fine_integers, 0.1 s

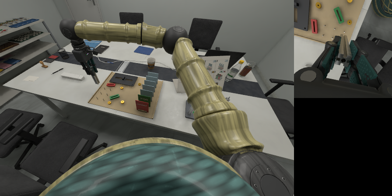R 750 176 306, 0 0 -100, -87 50 0, 21. Base. Head -15 51. Camera 124 -20 719, 61 -16 -78, -26 -97 0
74950,17604,30593,-15717,27173,-1,2128,0,0,0,-2602,8901

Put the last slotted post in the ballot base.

73006,12521,30870,-15757,27245,13,45,-10,0,5,-2586,8895
